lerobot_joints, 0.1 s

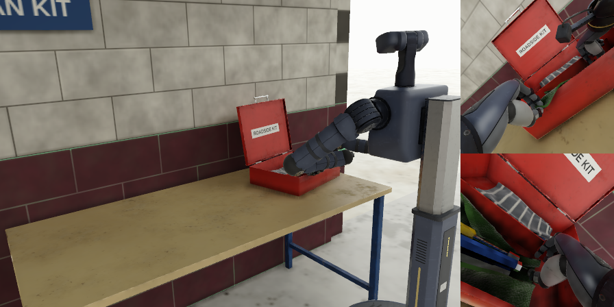R joints 30 23 -37 84 18 -53 24, 637 -151 42, 15 3 -99, 97 20 15, 16, tips 15 25 124, 15 69 125, 6 43 74, -10 40 66, -22 39 59. L joints 47 25 -95 116 -20 -98 96, 477 41 105, 48 5 -88, -87 -9 -48, 0, tips 16 -45 122, 20 -58 125, 4 -56 124, -13 -53 122, -28 -54 109. Torso joints 783. Base. Camera -775 1375 697, 80 -54 -25, -56 -82 -4
{"right_j1.pos": 30.1, "right_j2.pos": 22.9, "right_j3.pos": -37.4, "right_j4.pos": 83.6, "right_j5.pos": 18.0, "right_j6.pos": -53.4, "right_j7.pos": 24.2, "right_grip.pos": 17, "right_thumb_x.pos": 14.7, "right_thumb_y.pos": 25.2, "right_thumb_z.pos": 124.1, "right_index_x.pos": 15.2, "right_index_y.pos": 68.8, "right_index_z.pos": 125.4, "right_middle_x.pos": 6.3, "right_middle_y.pos": 43.5, "right_middle_z.pos": 74.2, "right_ring_x.pos": -9.9, "right_ring_y.pos": 39.9, "right_ring_z.pos": 65.9, "right_little_x.pos": -21.5, "right_little_y.pos": 39.0, "right_little_z.pos": 59.2, "left_j1.pos": 47.5, "left_j2.pos": 24.9, "left_j3.pos": -94.6, "left_j4.pos": 115.7, "left_j5.pos": -19.7, "left_j6.pos": -97.6, "left_j7.pos": 96.2, "left_grip.pos": 0, "left_thumb_x.pos": 15.6, "left_thumb_y.pos": -44.7, "left_thumb_z.pos": 121.9, "left_index_x.pos": 20.5, "left_index_y.pos": -58.3, "left_index_z.pos": 125.3, "left_middle_x.pos": 3.7, "left_middle_y.pos": -55.9, "left_middle_z.pos": 124.3, "left_ring_x.pos": -12.6, "left_ring_y.pos": -52.7, "left_ring_z.pos": 121.7, "left_little_x.pos": -28.0, "left_little_y.pos": -54.0, "left_little_z.pos": 109.4, "t1.pos": 782.5, "forward.pos": 0.0, "left.pos": 0.0, "turn_left.pos": 0.0}

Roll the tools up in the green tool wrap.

{"right_j1.pos": 30.0, "right_j2.pos": 23.2, "right_j3.pos": -37.3, "right_j4.pos": 83.0, "right_j5.pos": 18.5, "right_j6.pos": -52.7, "right_j7.pos": 23.7, "right_grip.pos": 16, "right_thumb_x.pos": 14.6, "right_thumb_y.pos": 25.3, "right_thumb_z.pos": 124.1, "right_index_x.pos": 15.2, "right_index_y.pos": 68.4, "right_index_z.pos": 125.3, "right_middle_x.pos": 6.2, "right_middle_y.pos": 43.7, "right_middle_z.pos": 73.6, "right_ring_x.pos": -9.9, "right_ring_y.pos": 40.0, "right_ring_z.pos": 66.1, "right_little_x.pos": -20.9, "right_little_y.pos": 39.4, "right_little_z.pos": 58.5, "left_j1.pos": 47.5, "left_j2.pos": 24.9, "left_j3.pos": -94.6, "left_j4.pos": 115.7, "left_j5.pos": -19.7, "left_j6.pos": -97.6, "left_j7.pos": 96.2, "left_grip.pos": 0, "left_thumb_x.pos": 16.3, "left_thumb_y.pos": -53.9, "left_thumb_z.pos": 118.2, "left_index_x.pos": 20.0, "left_index_y.pos": -49.1, "left_index_z.pos": 122.1, "left_middle_x.pos": 4.1, "left_middle_y.pos": -53.8, "left_middle_z.pos": 123.1, "left_ring_x.pos": -12.6, "left_ring_y.pos": -53.3, "left_ring_z.pos": 121.7, "left_little_x.pos": -28.0, "left_little_y.pos": -54.5, "left_little_z.pos": 109.4, "t1.pos": 782.5, "forward.pos": 0.0, "left.pos": 0.0, "turn_left.pos": 0.0}
